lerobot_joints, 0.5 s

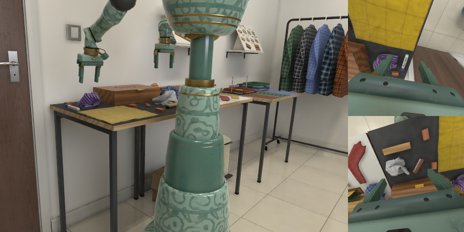R joints 62 28 -113 82 -132 62 -128, 377 -165 1030, 0 0 -100, 0 100 0, 110. L joints 21 10 -18 51 33 -69 28, 460 257 961, 19 0 -98, -1 100 0, 70. Torso joints 687. Base. Camera -699 949 1094, 65 -73 -22, -74 -67 4
{"right_j1.pos": 61.9, "right_j2.pos": 27.6, "right_j3.pos": -113.3, "right_j4.pos": 81.9, "right_j5.pos": -131.8, "right_j6.pos": 61.9, "right_j7.pos": -128.4, "right_grip.pos": 100, "left_j1.pos": 21.5, "left_j2.pos": 9.8, "left_j3.pos": -18.3, "left_j4.pos": 51.3, "left_j5.pos": 33.4, "left_j6.pos": -69.2, "left_j7.pos": 28.5, "left_grip.pos": 64, "t1.pos": 686.7, "forward.pos": 0.0, "left.pos": 0.0, "turn_left.pos": 0.0}

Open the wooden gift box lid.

{"right_j1.pos": 61.7, "right_j2.pos": 27.6, "right_j3.pos": -113.2, "right_j4.pos": 82.0, "right_j5.pos": -131.7, "right_j6.pos": 61.8, "right_j7.pos": -128.2, "right_grip.pos": 100, "left_j1.pos": 22.2, "left_j2.pos": 10.2, "left_j3.pos": -18.4, "left_j4.pos": 49.7, "left_j5.pos": 33.3, "left_j6.pos": -67.2, "left_j7.pos": 27.4, "left_grip.pos": 64, "t1.pos": 686.7, "forward.pos": 0.0, "left.pos": 0.0, "turn_left.pos": 0.0}
